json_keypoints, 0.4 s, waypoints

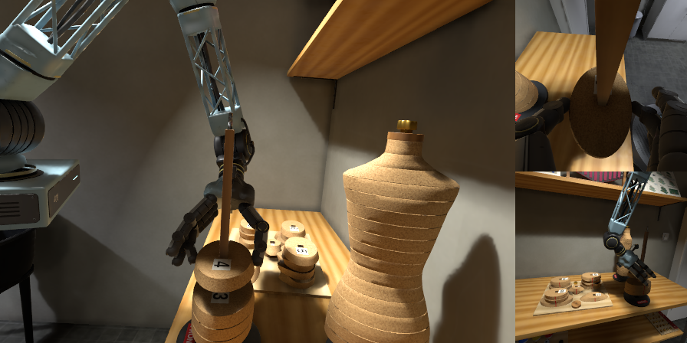R 489 -246 189, -25 -66 -70, -93 36 0, 102, tips 0 -65 176, 30 95 176, 0 60 178, -30 95 176. Camera 329 -734 449, 40 90 -17, 92 -40 7
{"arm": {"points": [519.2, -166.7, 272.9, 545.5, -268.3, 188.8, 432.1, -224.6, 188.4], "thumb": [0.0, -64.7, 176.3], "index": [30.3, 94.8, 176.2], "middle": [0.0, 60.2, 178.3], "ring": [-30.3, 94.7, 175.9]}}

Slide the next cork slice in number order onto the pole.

{"arm": {"points": [517.2, -166.0, 231.1, 537.2, -265.1, 146.9, 436.6, -226.2, 146.3], "thumb": [0.0, -61.3, 176.3], "index": [30.3, 95.2, 176.0], "middle": [0.0, 54.6, 178.3], "ring": [-30.3, 94.9, 176.1]}}
